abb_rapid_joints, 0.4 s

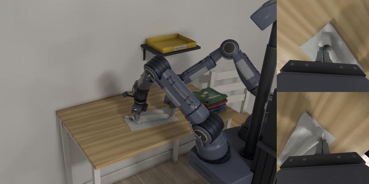R joints -25 58 16 89 -49 50 -58, 472 78 34, 17 0 -99, -78 -62 -14, 2. L joints 15 38 10 97 -40 39 -122, 528 276 34, 18 0 -98, 61 -78 11, 2. Torso joints 436. Base. Camera -737 1049 985, 75 -46 -47, -51 -86 2
T_ROB_R: MoveAbsJ [-25.3,57.7,16.1,88.7,-49.4,49.9,-57.6], vmax, fine, tool0;
T_ROB_R: g_MoveTo 1.9;
T_ROB_L: MoveAbsJ [15.1,37.7,9.7,96.5,-39.6,39.2,-121.8], vmax, fine, tool0;
T_ROB_L: g_MoveTo 2.3;
Set_torso [435.6];
Set_base [0.0,0.0,0.0];

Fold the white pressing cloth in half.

T_ROB_R: MoveAbsJ [-25.3,57.7,16.0,88.6,-49.3,50.1,-57.5], vmax, fine, tool0;
T_ROB_R: g_MoveTo 0.0;
T_ROB_L: MoveAbsJ [14.8,37.7,9.7,96.4,-39.6,39.4,-121.6], vmax, fine, tool0;
T_ROB_L: g_MoveTo 5.3;
